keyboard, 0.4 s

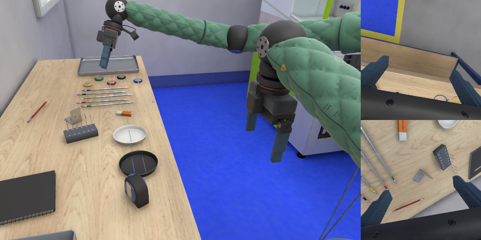R -275 351 993, -24 87 -44, 21 -39 -90, 110. L 188 344 507, 0 100 0, 22 0 -98, 110. Camera 541, 1 51 86, 100 -2 0

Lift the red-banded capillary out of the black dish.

R> a30 f2 s56 i9 q5 l1
